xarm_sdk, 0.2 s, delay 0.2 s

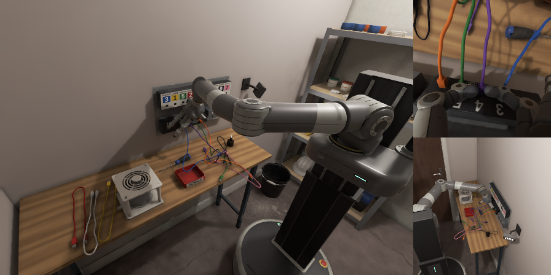R 278 -690 991, -2 -39 -92, 99 11 -7, 10, tips 0 -19 157, 30 126 156, 0 14 159, -30 127 155. Base. Camera 845 129 1562, -55 -63 -55, -79 62 7
arm.set_servo_cartesian([277.9, -689.7, 991.2, -175.8, 22.7, 97.8])
arm.set_gripper_position(58)
arm.move_thumb(0.0, -19.3, 157.5)
arm.move_index(30.3, 125.6, 155.7)
arm.move_middle(0.0, 14.4, 158.9)
arm.move_ring(-30.3, 126.5, 155.1)
base.move(0.0, 0.0, 0.0)

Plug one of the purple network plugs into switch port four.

arm.set_servo_cartesian([279.9, -679.1, 986.9, -178.1, 25.3, 94.1])
arm.set_gripper_position(98)
arm.move_thumb(0.0, -23.1, 158.1)
arm.move_index(30.3, 125.8, 155.5)
arm.move_middle(0.0, 17.2, 159.0)
arm.move_ring(-30.3, 125.7, 155.4)
